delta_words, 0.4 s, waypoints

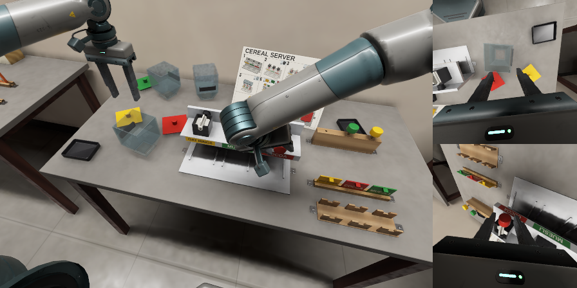R 187 472 399, 54 75 38, -84 50 21, 52. L -298 407 578, 0 100 0, -97 0 23, 66. Base. Camera 640, 0 75 66, 100 0 0

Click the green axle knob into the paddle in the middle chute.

R right 14 up 42 near 50 tipaway 0 L right 0 B500500500
